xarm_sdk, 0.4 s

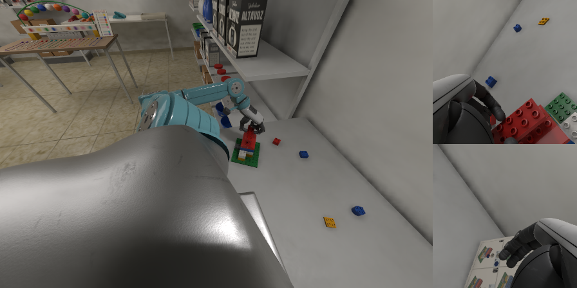R 469 -301 237, 0 0 -100, 96 29 0, 51, tips 15 14 124, 21 80 125, 4 79 125. L 343 507 120, -1 0 -100, -88 48 1, 16, tips 17 -24 107, 17 -66 108, 7 -45 63. Base. Head 78 49. Camera 91 76 583, 14 65 -75, 98 -21 0
right.set_servo_cartesian([469.4, -300.5, 237.0, 180.0, 0.0, 106.8])
right.set_gripper_position(448)
right.move_thumb(14.7, 13.8, 124.5)
right.move_index(20.9, 79.7, 125.3)
right.move_middle(4.2, 79.1, 125.3)
left.set_servo_cartesian([343.4, 507.4, 119.7, 179.6, -0.5, -118.7])
left.set_gripper_position(145)
left.move_thumb(16.6, -24.3, 106.9)
left.move_index(17.2, -66.2, 108.4)
left.move_middle(6.7, -45.1, 62.6)
base.move(0.0, 0.0, 0.0)
head.move(77.9, 48.6)

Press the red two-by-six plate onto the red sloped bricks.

right.set_servo_cartesian([469.3, -300.4, 237.0, 180.0, 0.0, 106.8])
right.set_gripper_position(453)
right.move_thumb(14.6, 13.0, 124.0)
right.move_index(20.9, 80.2, 125.4)
right.move_middle(4.2, 79.3, 125.3)
left.set_servo_cartesian([344.1, 507.6, 98.8, 179.6, -0.4, -118.7])
left.set_gripper_position(12)
left.move_thumb(15.5, -27.3, 104.4)
left.move_index(18.3, -58.0, 104.5)
left.move_middle(6.7, -45.2, 62.5)
base.move(0.0, 0.1, 0.0)
